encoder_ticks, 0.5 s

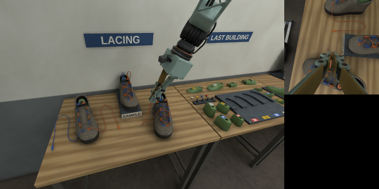R joints 13 36 104 34 44 -126, 796 -41 201, 10 37 -92, 99 -6 9, 5. Torso joints 162. Camera 305 176 585, 79 -25 -56, -28 -96 3
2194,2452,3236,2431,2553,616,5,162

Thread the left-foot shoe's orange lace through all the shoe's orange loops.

2246,2512,3167,2414,2636,482,0,162
